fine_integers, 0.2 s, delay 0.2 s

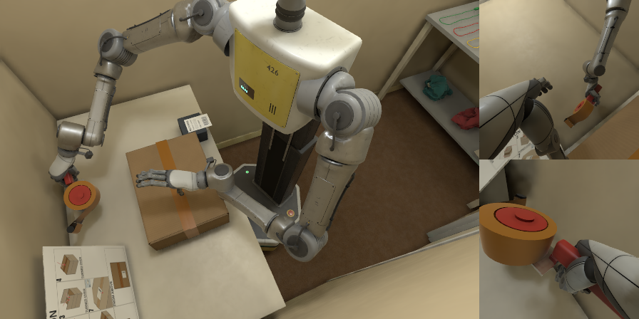R 698 -420 884, 0 0 -100, 100 8 0, 0, tips 23 67 114, 22 44 80, 6 38 76, -10 32 72. L 474 -118 996, 63 -43 -64, -53 37 -76, 104, tips 6 39 115, 25 -142 112, 6 -143 112, -12 -143 108. Base. Camera 548 345 1886, -35 -34 -87, -73 68 2
69797,-42016,88437,-21279,-23108,-79,0,2311,6728,11426,2210,4409,7996,592,3802,7637,-962,3235,7227,47436,-11848,99635,-11737,22505,-10414,10370,572,3902,11498,2479,-14198,11174,645,-14293,11203,-1163,-14302,10810,0,0,0

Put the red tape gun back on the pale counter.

72053,-39991,83427,-21258,-23045,-175,0,2821,8934,9535,2289,4520,5897,495,4604,5542,-1159,4443,5232,47551,-11788,99594,-11738,22497,-10437,10360,572,3971,11453,2486,-14253,11212,646,-14292,11200,-1167,-14264,10861,16,-15,-3
